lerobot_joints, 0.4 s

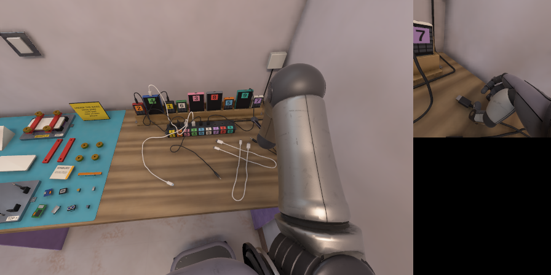R joints 118 14 -17 103 38 34 38, 503 -414 882, 50 -5 -86, 5 -100 8, 12, tips 14 22 90, 14 57 92, 5 37 63, -8 34 56. Torso joints 818. Base. Head -15 53. Camera 122 -21 1483, 58 -15 -80, -26 -97 0
{"j1.pos": 118.1, "j2.pos": 14.1, "j3.pos": -17.2, "j4.pos": 103.4, "j5.pos": 38.4, "j6.pos": 33.8, "j7.pos": 38.2, "grip.pos": 15, "thumb_x.pos": 14.1, "thumb_y.pos": 22.2, "thumb_z.pos": 90.1, "index_x.pos": 14.5, "index_y.pos": 56.7, "index_z.pos": 91.9, "middle_x.pos": 5.3, "middle_y.pos": 36.7, "middle_z.pos": 62.7, "ring_x.pos": -8.4, "ring_y.pos": 33.8, "ring_z.pos": 55.6, "t1.pos": 818.3, "forward.pos": 0.0, "left.pos": 0.0, "turn_left.pos": 0.0, "pan.pos": -15.0, "tilt.pos": 53.0}

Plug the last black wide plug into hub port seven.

{"j1.pos": 110.6, "j2.pos": 12.5, "j3.pos": -15.8, "j4.pos": 94.9, "j5.pos": 43.3, "j6.pos": 32.0, "j7.pos": 36.3, "grip.pos": 15, "thumb_x.pos": 14.5, "thumb_y.pos": 22.5, "thumb_z.pos": 89.8, "index_x.pos": 14.5, "index_y.pos": 56.6, "index_z.pos": 91.9, "middle_x.pos": 5.3, "middle_y.pos": 36.8, "middle_z.pos": 62.8, "ring_x.pos": -8.4, "ring_y.pos": 33.4, "ring_z.pos": 55.1, "t1.pos": 818.3, "forward.pos": 0.0, "left.pos": 0.0, "turn_left.pos": 0.0, "pan.pos": -15.0, "tilt.pos": 53.0}
